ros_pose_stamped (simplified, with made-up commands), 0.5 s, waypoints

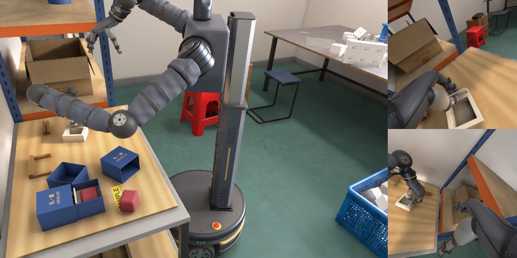R 440 40 313, 0 0 -100, 100 0 0, 96, tips 15 -12 123, 21 106 124, 4 106 125, -13 107 122, -28 104 102. L 547 201 63, -23 -7 -97, -15 99 -4, 3, tips 15 -37 124, 24 -55 126, 7 -55 125, -10 -42 56, -22 -41 51. Base. Camera 82 1177 676, -1 -84 -54, -100 -1 4
right_pose: {position: {x: 0.4396, y: 0.0400, z: 0.3130}, orientation: {x: 0.707, y: 0.707, z: 0.000, w: 0.000}}
right_gripper: {position: 0.0960}
right_thumb: {thumb_x: 0.0149, thumb_y: -0.0120, thumb_z: 0.1231}
right_index: {index_x: 0.0211, index_y: 0.1056, index_z: 0.1242}
right_middle: {middle_x: 0.0039, middle_y: 0.1063, middle_z: 0.1253}
right_ring: {ring_x: -0.0125, ring_y: 0.1067, ring_z: 0.1216}
right_little: {little_x: -0.0282, little_y: 0.1044, little_z: 0.1022}
left_pose: {position: {x: 0.5469, y: 0.2014, z: 0.0625}, orientation: {x: 0.070, y: -0.990, z: 0.028, w: 0.120}}
left_gripper: {position: 0.0029}
left_thumb: {thumb_x: 0.0153, thumb_y: -0.0371, thumb_z: 0.1243}
left_index: {index_x: 0.0236, index_y: -0.0549, index_z: 0.1257}
left_middle: {middle_x: 0.0066, middle_y: -0.0551, middle_z: 0.1254}
left_ring: {ring_x: -0.0103, ring_y: -0.0419, ring_z: 0.0560}
left_little: {little_x: -0.0219, little_y: -0.0414, little_z: 0.0508}
base: {forward: 0.0000, left: 0.0000, turn_left: 0.000}

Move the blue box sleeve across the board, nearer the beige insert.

right_pose: {position: {x: 0.4396, y: 0.0400, z: 0.3129}, orientation: {x: 0.707, y: 0.707, z: 0.000, w: 0.000}}
left_pose: {position: {x: 0.5267, y: 0.2203, z: 0.1179}, orientation: {x: 0.041, y: -0.993, z: 0.027, w: 0.110}}
left_gripper: {position: 0.0572}
left_thumb: {thumb_x: 0.0152, thumb_y: -0.0073, thumb_z: 0.1243}
left_index: {index_x: 0.0237, index_y: -0.0853, index_z: 0.1257}
left_middle: {middle_x: 0.0065, middle_y: -0.0853, middle_z: 0.1254}
left_ring: {ring_x: -0.0101, ring_y: -0.0404, ring_z: 0.0621}
left_little: {little_x: -0.0210, little_y: -0.0391, little_z: 0.0561}
